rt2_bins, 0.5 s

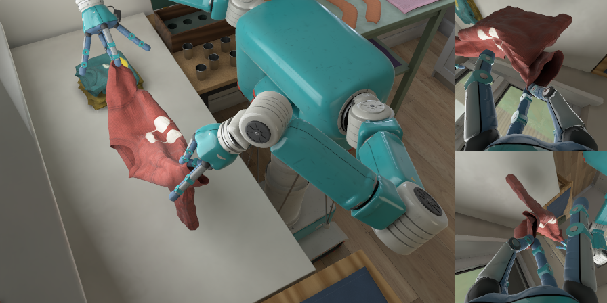R 489 -155 1153, -2 70 -71, -3 71 70, 0, tips 0 -3 124, 83 0 119, 0 8 128, -83 0 119. L 481 203 1160, 46 -47 -75, -52 54 -66, 0, tips 0 2 123, 75 0 122, 0 -5 127, -83 0 119. Base. Camera 662 646 1799, -32 -52 -79, -86 51 1

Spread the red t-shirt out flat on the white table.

0 130 89 155 132 128 116 255 128 128 128 128 128 128 128 128 128 128 128 128 150 123 154 125 124 126 255 128 128 128 128 128 128 128 128 128 128 128 128 128 128 128
